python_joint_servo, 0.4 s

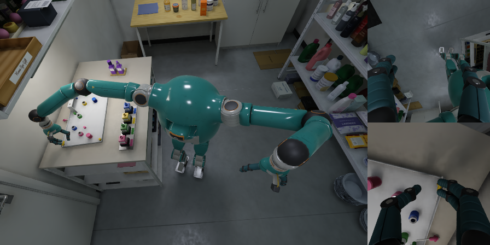R joints 40 101 -59 50 131 -71 4, 328 -747 907, 14 8 -99, 66 -75 3, 32, tips 0 -24 146, 12 26 147, -12 24 147. L joints 108 108 -58 113 -58 114 -51, 309 388 1193, 0 0 -100, 0 -100 0, 126, tips 0 75 145, 12 -74 147, -12 -74 147. Torso joints 465. Base. Camera 549 181 1874, -49 -19 -85, -29 96 -5
right.servo_j([0.696, 1.765, -1.036, 0.871, 2.283, -1.233, 0.074])
right.gripper.move(0.032)
right.move_thumb(0.000, -0.024, 0.146)
right.move_index(0.012, 0.026, 0.147)
right.move_middle(-0.012, 0.024, 0.147)
left.servo_j([1.882, 1.878, -1.017, 1.974, -1.005, 1.991, -0.885])
left.gripper.move(0.126)
left.move_thumb(0.000, 0.075, 0.145)
left.move_index(0.012, -0.074, 0.147)
left.move_middle(-0.012, -0.074, 0.147)
torso.move(0.465)
base.move(0.000, 0.000, 0.000)

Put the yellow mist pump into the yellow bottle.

right.servo_j([0.708, 1.621, -0.992, 0.579, 2.408, -1.283, 0.111])
right.gripper.move(0.023)
right.move_thumb(0.000, -0.020, 0.146)
right.move_index(0.012, 0.022, 0.147)
right.move_middle(-0.012, 0.021, 0.146)
